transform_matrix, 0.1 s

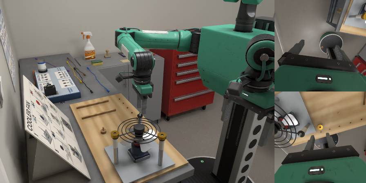R 529 -42 137, 0 0 -100, -15 -99 0, 41. L 436 356 264, 0 0 -100, 0 -100 0, 110. Base. Camera 903 649 605, -41 -80 -44, -89 45 1
right matrix: 0.989 -0.148 0.001 0.529 -0.148 -0.989 0.004 -0.042 0.000 -0.004 -1.000 0.137; gripper: 0.041
left matrix: 1.000 -0.001 -0.003 0.436 -0.001 -1.000 -0.003 0.356 -0.003 0.003 -1.000 0.264; gripper: 0.110
base: 0.000 0.000 0.000

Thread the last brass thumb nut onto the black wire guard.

right matrix: 0.970 0.242 -0.002 0.529 0.242 -0.970 0.003 -0.042 -0.001 -0.003 -1.000 0.106
left matrix: 1.000 -0.001 -0.003 0.436 -0.001 -1.000 -0.002 0.356 -0.003 0.002 -1.000 0.264
